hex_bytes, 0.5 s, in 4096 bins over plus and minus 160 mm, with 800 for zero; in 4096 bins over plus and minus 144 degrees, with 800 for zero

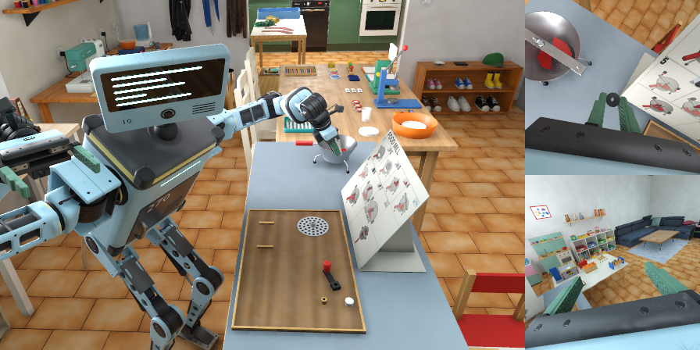R -352 330 563, 75 17 -64, -63 -9 -77, 110. L 253 660 1274, 44 89 12, 27 0 -96, 23. Base. Camera 823, -1 51 86, 100 3 0

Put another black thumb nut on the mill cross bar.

80080080080080080000090547696A83B804788E0B800800800
